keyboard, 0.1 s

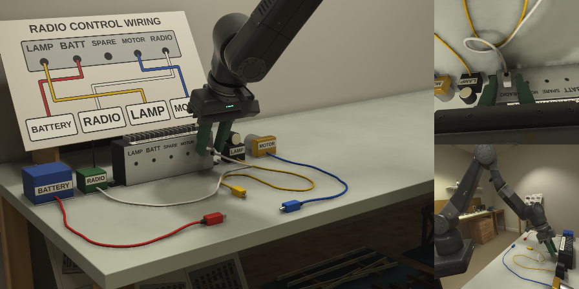R -20 302 1151, -23 91 35, -83 0 -56, 30. Camera 355, -1 25 97, 100 2 0

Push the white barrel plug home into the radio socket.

> r1 z3
